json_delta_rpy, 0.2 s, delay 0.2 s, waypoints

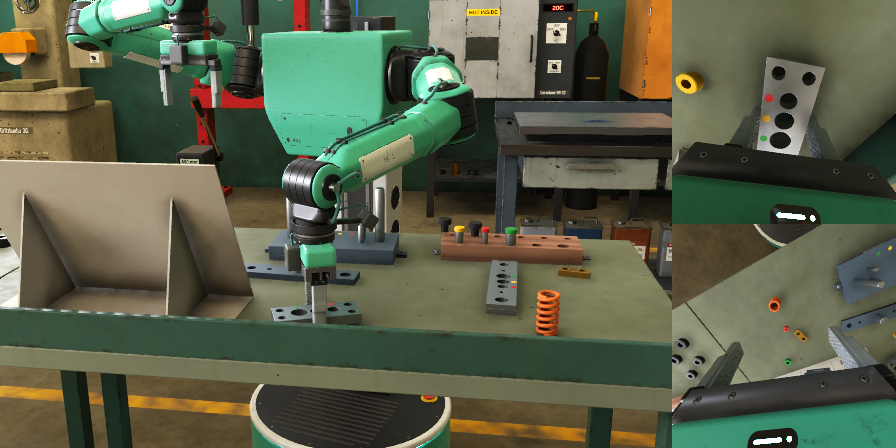R 485 -132 307, 0 0 -100, 0 100 0, 110. L 797 302 22, 0 0 -100, 81 59 0, 56. Base. Camera 1781 804 474, -87 -41 -27, -42 91 -2

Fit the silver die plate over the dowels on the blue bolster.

{"right": {"position": {"x": -1.2, "y": 0.4, "z": 0.7}, "rotation": {"roll": 0.0, "pitch": -0.1, "yaw": 0.0}}, "left": {"position": {"x": -54.4, "y": -25.4, "z": 50.0}, "rotation": {"roll": 0.0, "pitch": -0.4, "yaw": 0.4}, "grip": 0.42}, "base": {"forward": 0.2, "left": -0.3, "turn_left": 0.0}}
